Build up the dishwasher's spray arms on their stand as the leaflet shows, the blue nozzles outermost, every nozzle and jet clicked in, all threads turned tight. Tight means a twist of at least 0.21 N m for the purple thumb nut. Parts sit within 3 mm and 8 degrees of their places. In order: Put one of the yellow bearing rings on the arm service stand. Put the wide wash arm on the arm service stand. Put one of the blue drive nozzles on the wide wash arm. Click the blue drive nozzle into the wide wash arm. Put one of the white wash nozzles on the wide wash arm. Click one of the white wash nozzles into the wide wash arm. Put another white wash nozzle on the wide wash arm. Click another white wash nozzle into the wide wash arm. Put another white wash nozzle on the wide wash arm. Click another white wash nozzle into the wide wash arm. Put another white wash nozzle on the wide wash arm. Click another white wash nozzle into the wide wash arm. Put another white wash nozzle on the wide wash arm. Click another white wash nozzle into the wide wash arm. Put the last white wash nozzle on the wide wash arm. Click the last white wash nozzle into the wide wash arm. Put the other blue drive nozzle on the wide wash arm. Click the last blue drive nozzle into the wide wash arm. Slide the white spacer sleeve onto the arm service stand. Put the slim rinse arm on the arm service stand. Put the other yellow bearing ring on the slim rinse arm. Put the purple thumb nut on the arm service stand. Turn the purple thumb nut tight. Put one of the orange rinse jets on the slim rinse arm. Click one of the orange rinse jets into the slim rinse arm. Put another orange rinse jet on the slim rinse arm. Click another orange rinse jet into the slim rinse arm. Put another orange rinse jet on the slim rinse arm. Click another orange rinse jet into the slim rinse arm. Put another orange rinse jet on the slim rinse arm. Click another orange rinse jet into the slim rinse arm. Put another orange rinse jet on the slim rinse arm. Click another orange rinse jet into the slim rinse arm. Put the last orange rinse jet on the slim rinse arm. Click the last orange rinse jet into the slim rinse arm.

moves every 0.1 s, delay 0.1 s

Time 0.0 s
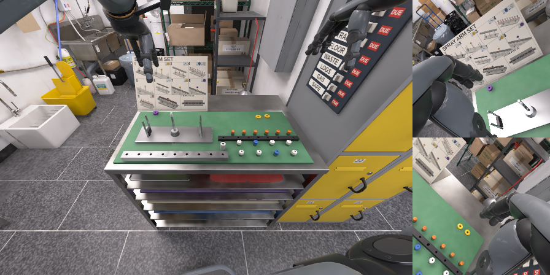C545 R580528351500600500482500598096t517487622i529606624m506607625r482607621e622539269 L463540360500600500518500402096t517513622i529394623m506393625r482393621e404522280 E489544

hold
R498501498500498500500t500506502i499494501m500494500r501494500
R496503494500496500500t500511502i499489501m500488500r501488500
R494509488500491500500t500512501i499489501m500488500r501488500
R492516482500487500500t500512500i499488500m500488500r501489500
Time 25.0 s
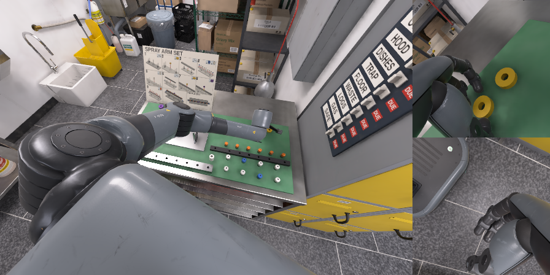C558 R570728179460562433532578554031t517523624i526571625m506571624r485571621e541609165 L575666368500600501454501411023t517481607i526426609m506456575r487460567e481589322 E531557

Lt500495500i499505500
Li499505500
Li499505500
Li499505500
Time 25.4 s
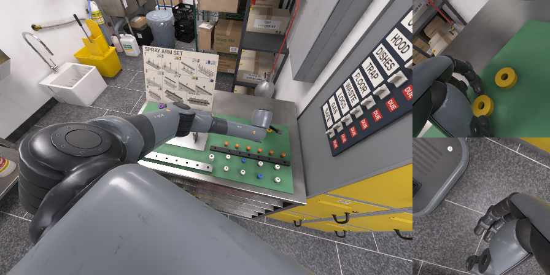C558 R570728179460562433532578554031t517523624i526571625m506571624r485571621e541609165 L575666368500600501454500411016t517476607i526431609m506456575r487460567e480589322 E531557

Lt500498500i499505500
Lt500499500i500501500
Li500501499m500500499
L500501500t501498499i500503498m500500497r500500497
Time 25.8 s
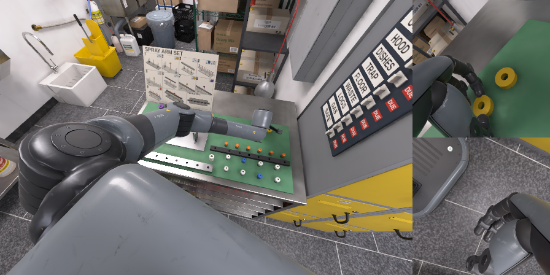C558 R570728179460562433532578554031t517523624i526571625m506571624r485571621e541609165 L575666368500600501454500411014t517476608i526435609m506456575r487460567e481589322 E531557

hold
L500501500t501497499i500505499m500500497r500500497
L500501500t500497499m500500497r500500497
Lm500500497r500500497
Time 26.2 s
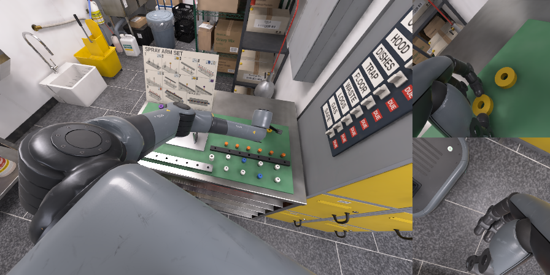C558 R570728179460562433532578554031t517523624i526571625m506571624r485571621e541609165 L575666368500600501454500411012t517474607i526435609m506456571r487460563e481589322 E531557

Lm500500497r500500497
hold
Lm500500497r500499498
hold
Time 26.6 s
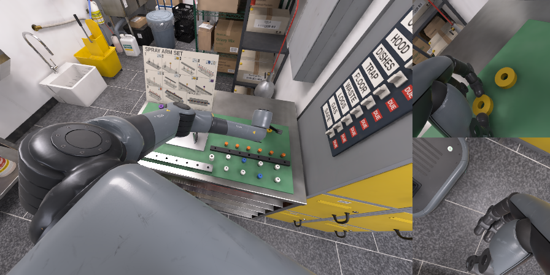C558 R570728179460562433532578554031t517523624i526571625m506571624r485571621e541609165 L575666368500600501454501411012t517474607i526435609m506456567r487459560e481589322 E531557

hold
L499493500m500499499r500499499
L497486500
L488481500
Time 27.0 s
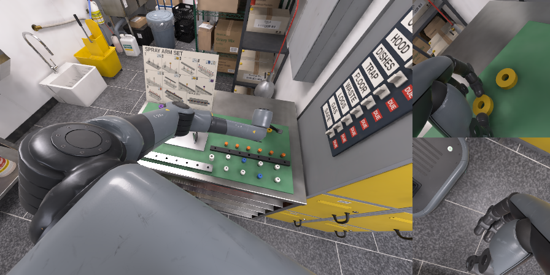C558 R570728179460562433532578554031t517523624i526571625m506571624r485571621e541609165 L575663368500600501454500411012t517474607i526435609m506455565r487458558e479588323 E531557

L477479498500499500500
L463480497499498500500
L454483495499497500500e451493510
L450485495500497500500e449491507
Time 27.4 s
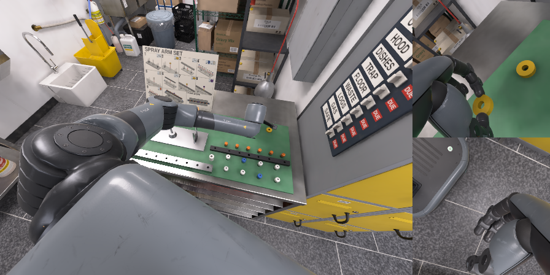C558 R570728179460562433532578554031t517523624i526571625m506571624r485571621e541609165 L561655366500600500457500410012t517474607i526435609m506455565r487458558e462586328 E531557

L450486495500497501500e451490503
L450486496499497501500e452488500
L450485496499497500500e451485497
L450485495499497500500e453482495
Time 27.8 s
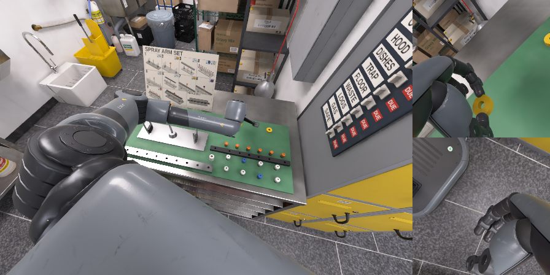C558 R570728179460562433532578554031t517523624i526571625m506571624r485571621e541609165 L539648365500600500460500408012t517474607i526435609m506455565r487458558e440581328 E531557

L449485495500497501500e455478493
L449485495500497501500
L450485496499497500500
L450485496499497500500
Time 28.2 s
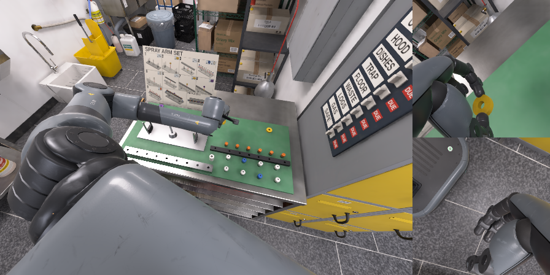C558 R570728179460562433532578554031t517523624i526571625m506571624r485571621e541609165 L517642363500600500465500406012t517474607i526435609m506455565r487458558e421571324 E531557

L450485496500497501500
L450485495500497501500
L450485495499497500500
L451485495499497500500
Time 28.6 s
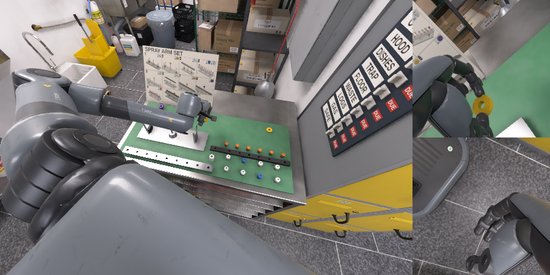C558 R570728179460562433532578554031t517523624i526571625m506571624r485571621e541609165 L495635361500600500469500405012t517474607i526435609m506455565r487458558e405554315 E531557

L451486495499497500500
L451486496500497500500
L451485496500497501500
L453486495499498501500
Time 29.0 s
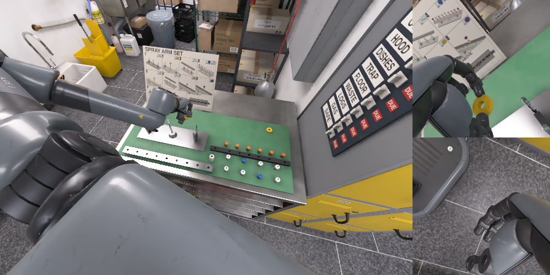C558 R570728179460562433532578554031t517523624i526571625m506571624r485571621e541609165 L474629359500600501473500404012t517474607i526435609m506455565r487458558e400529304 E531557

L458487496499498500500
L468490497499498500500
L479494499
L489497500500499500500
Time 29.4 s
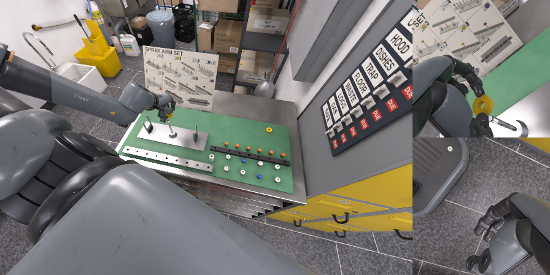C558 R570728179460562433532578554031t517523624i526571625m506571624r485571621e541609166 L460625358500600500475500403012t517474607i526435609m506455565r487458558e402513296 E531557

hold
hold
hold
L500502500
L500504499
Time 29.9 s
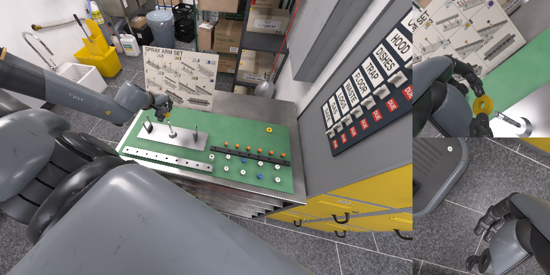C558 R570728179460562433532578554031t517523624i526571625m506571624r485571621e541609165 L459625358500600500476500403012t517474607i526435609m506455565r487458558e402513296 E531557

L500505499
L500506499
L500506499
L500505499
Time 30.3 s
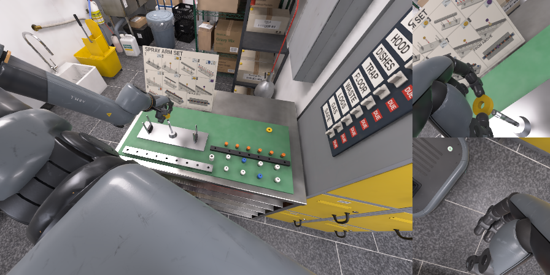C558 R570728179460562433532578554031t517523624i526571625m506571624r485571621e541609165 L459627357500600500476500403012t517474607i526435609m506455565r487458558e402515297 E531557

L500505499
L501506499
L501506499
L500505499
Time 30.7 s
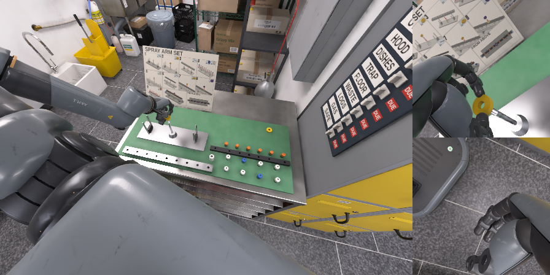C558 R570728179460562433532578554031t517523624i526571625m506571624r485571621e541609165 L459629357500600500476500403012t517474607i526435609m506455565r487458558e401517298 E531557

L500505499
L500506500
L499505502
L499505503
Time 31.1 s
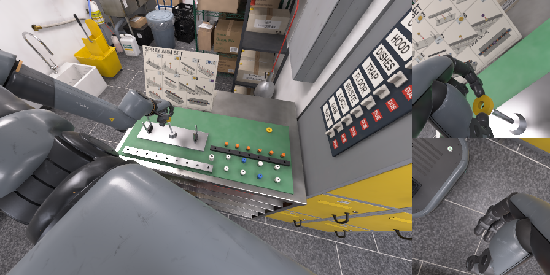C558 R570728179460562433532578554031t517523624i526571625m506571624r485571621e541609165 L459632357500600500476500403012t517474607i526435609m506455565r487458558e401519299 E531557

L500505501
L500505500
L500505499501500500500
L500504499
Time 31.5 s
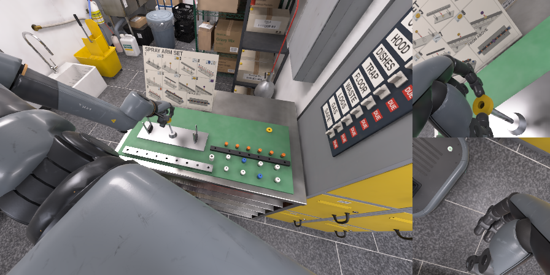C558 R570728179460562433532578554031t517523624i526571625m506571624r485571621e541609165 L459634357500600500476500403012t517474607i526435609m506455565r487458558e400521300 E531557

L500502500
hold
hold
hold
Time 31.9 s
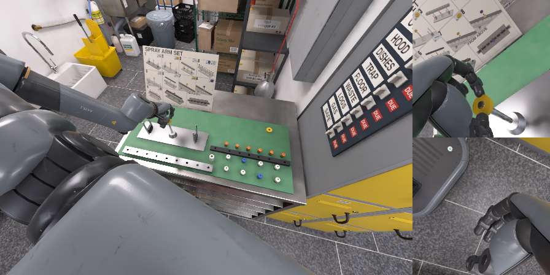C558 R570728179460562433532578554031t517523624i526571625m506571624r485571621e541609165 L459635357500600501476500403012t517474607i526435609m506455565r487458558e400522300 E531557

hold
L500500500
Le504496503
hold
Le506495504
hold
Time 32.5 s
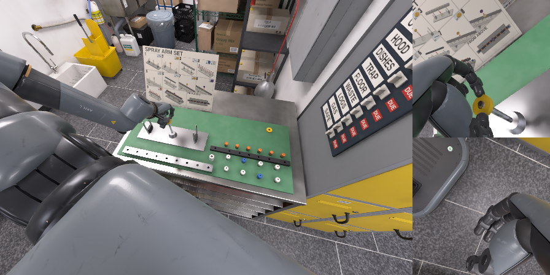C558 R570728179460562433532578554031t517523624i526571625m506571624r485571621e541609165 L459635358500600501476501403012t517474607i526435609m506455565r487458558e402520301 E531557

Le508494505
L501499500e510492506
Le510492506
Li499505497e511491506
